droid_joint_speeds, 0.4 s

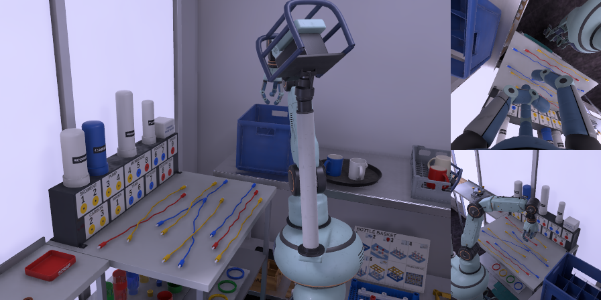R joints 63 5 74 7 98 -152, 219 -361 446, 0 0 -100, 0 100 0, 29, tips 0 29 104, 17 10 147, -17 10 147. Torso joints 286. Base. Camera -283 1545 889, 33 -88 -33, -93 -36 2

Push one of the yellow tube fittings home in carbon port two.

[-0.43, -0.23, 0.55, 0.03, -0.28, 0.33, 0.80, 0.000, -0.001, -0.003, 0.000, 0.000, 0.000, 0.000, 0.000, 0.000, 0.000, 0.000, 0.000, 0.000]
